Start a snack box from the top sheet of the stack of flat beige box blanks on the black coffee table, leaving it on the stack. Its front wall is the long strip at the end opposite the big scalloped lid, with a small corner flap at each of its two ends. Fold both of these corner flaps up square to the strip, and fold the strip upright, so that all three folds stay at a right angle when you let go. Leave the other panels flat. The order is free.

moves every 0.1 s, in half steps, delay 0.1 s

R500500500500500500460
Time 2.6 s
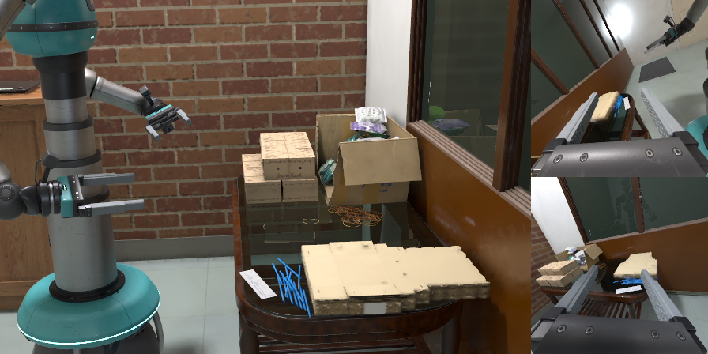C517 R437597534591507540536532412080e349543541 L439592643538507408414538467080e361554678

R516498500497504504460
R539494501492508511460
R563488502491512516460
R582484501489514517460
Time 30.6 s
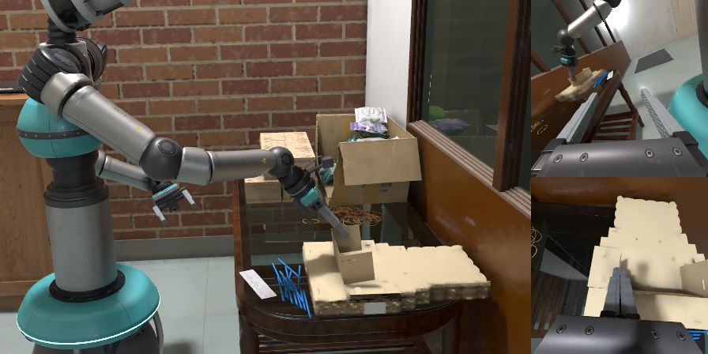C517 R546643581563578502503500400000e446586551 L439651643538507408414538467080e361612678

R505506502499500519500
hold
R500502500499500503500
hold
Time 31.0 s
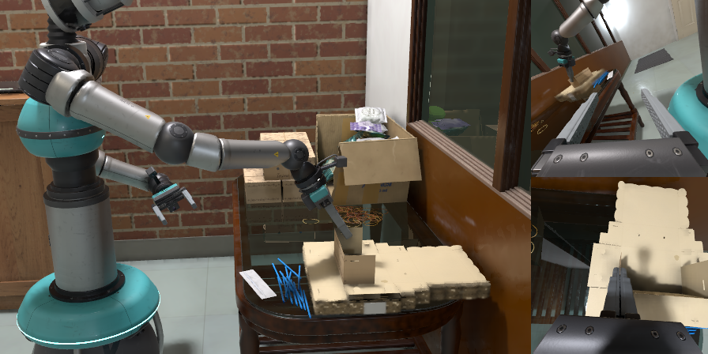C517 R547644582554584502503500400000e452580560 L439651643538507408414538467080e361612678

hold
R500498500500500500522
R497494499
R488480500
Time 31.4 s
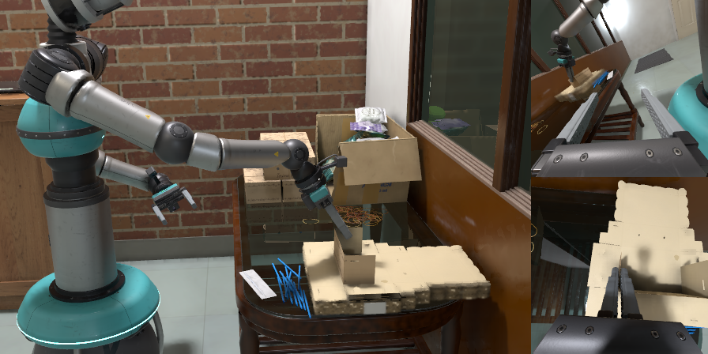C517 R547644582553585502503500400008e452580560 L439651643538507408414538467080e361612678

R478466498
R467448498
R456436499500500500540
R446436497500500500540
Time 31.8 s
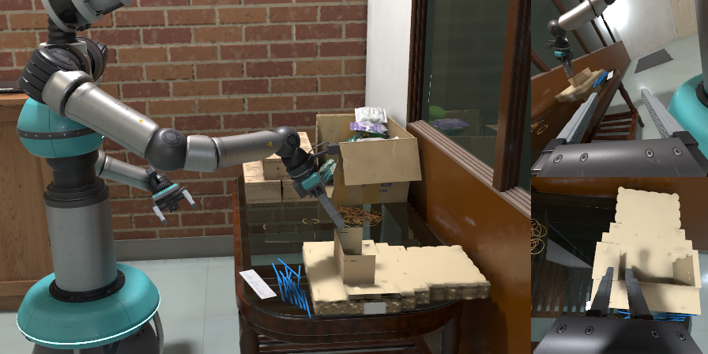C517 R541635582554584501503499400026e449581551 L439651643538507408414538467080e361612678

R442440498500500500540e477506449
R441446496500500500540
R445450496
R455460497
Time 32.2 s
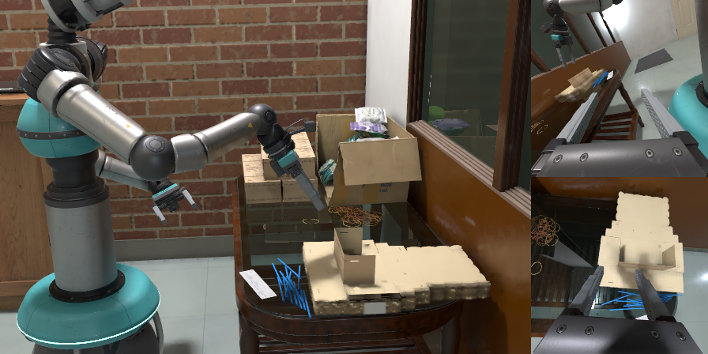C517 R528622581554584501504499400062e444582539 L439651643538507408414538467080e361612678

R466470500
R482484501
hold
R500500500
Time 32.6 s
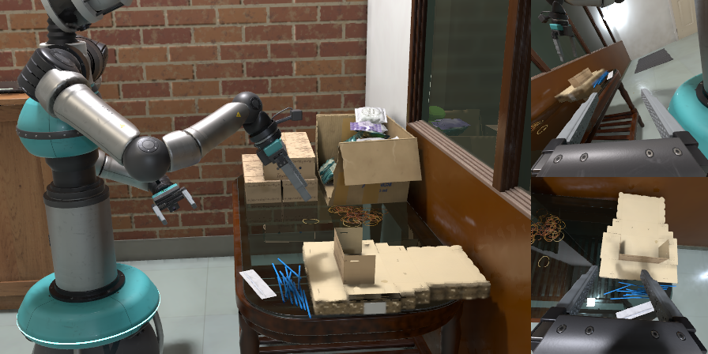C517 R522617581554584501504499400079e442581534 L439651643538507408414538467080e361612678

hold
hold
hold
hold
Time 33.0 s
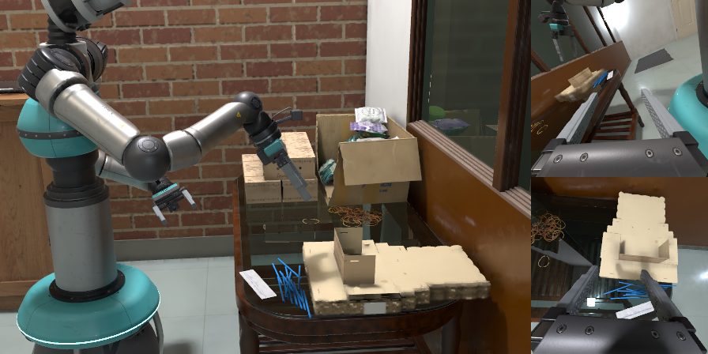C517 R522617581554584501504499400079e442581534 L439651643538507408414538467080e361612678

hold
hold
hold
hold
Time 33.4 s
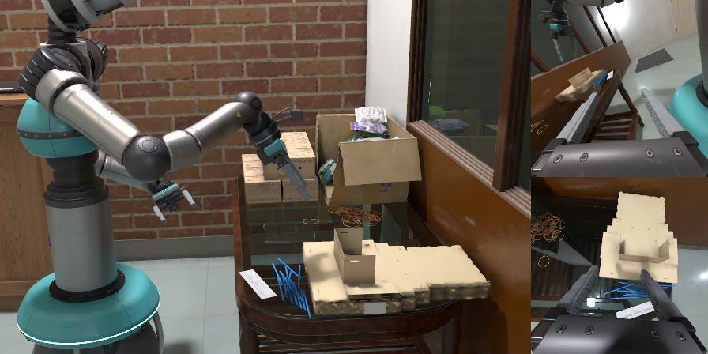C517 R522617581554584501504499400079e442581534 L439651643538507408414538467080e361612678

done
